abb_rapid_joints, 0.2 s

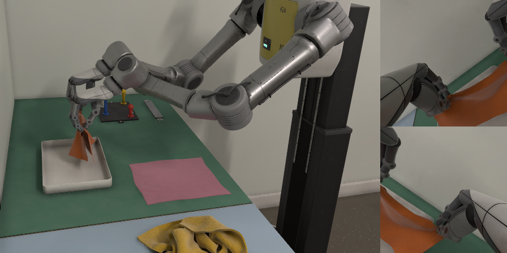R joints 38 13 -25 84 0 -69 37, 789 -147 962, 22 -1 -97, 97 -2 22, 0, tips 17 40 134, 25 53 135, 7 52 135, -11 51 131. L joints 52 20 -55 80 9 -68 65, 790 38 963, 23 1 -97, -97 2 -23, 1, tips 17 -39 134, 24 -57 135, 7 -55 136, -11 -52 132. Torso joints 811. Base. Camera 880 1317 1477, -31 -88 -37, -95 31 5
T_ROB_R: MoveAbsJ [37.9,13.0,-24.7,83.7,-0.1,-69.3,37.0], vmax, fine, tool0;
T_ROB_R: g_MoveTo 0.0;
T_ROB_R: Set_thumb [16.8,39.7,133.8];
T_ROB_R: Set_index [24.6,52.8,135.1];
T_ROB_R: Set_middle [6.5,51.8,135.1];
T_ROB_R: Set_ring [-10.9,51.2,131.2];
T_ROB_L: MoveAbsJ [52.2,20.4,-55.5,79.7,9.0,-68.3,65.4], vmax, fine, tool0;
T_ROB_L: g_MoveTo 0.7;
T_ROB_L: Set_thumb [16.7,-39.1,133.6];
T_ROB_L: Set_index [24.1,-57.2,134.9];
T_ROB_L: Set_middle [6.5,-54.8,135.9];
T_ROB_L: Set_ring [-11.1,-51.7,131.7];
Set_torso [810.9];
Set_base [0.0,0.0,0.0];

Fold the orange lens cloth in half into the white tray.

T_ROB_R: MoveAbsJ [43.9,12.6,-28.6,71.8,-0.1,-60.2,41.7], vmax, fine, tool0;
T_ROB_R: Set_thumb [16.9,46.1,131.9];
T_ROB_R: Set_index [23.6,48.7,133.4];
T_ROB_R: Set_middle [6.4,50.9,134.5];
T_ROB_R: Set_ring [-10.9,51.7,131.2];
T_ROB_L: MoveAbsJ [54.5,20.0,-55.3,69.7,8.3,-59.2,65.1], vmax, fine, tool0;
T_ROB_L: g_MoveTo 0.0;
T_ROB_L: Set_thumb [16.8,-44.8,132.2];
T_ROB_L: Set_index [24.1,-55.0,134.2];
T_ROB_L: Set_middle [6.3,-51.4,134.0];
T_ROB_L: Set_ring [-11.1,-52.1,131.6];
